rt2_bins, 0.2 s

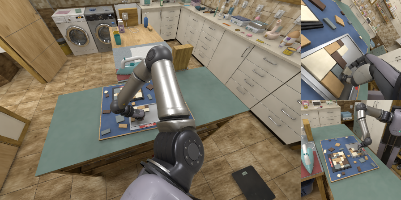R 324 -297 33, 0 0 -100, -70 -72 0, 11, tips 13 23 104, 12 56 105, 5 38 53, -8 36 48. Base. Head -57 52. Camera 92 -65 633, 34 -51 -79, -84 -55 0

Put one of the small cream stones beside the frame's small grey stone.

0 128 128 128 128 128 128 255 128 128 128 128 128 128 128 128 128 128 128 128 128 128 128 128 128
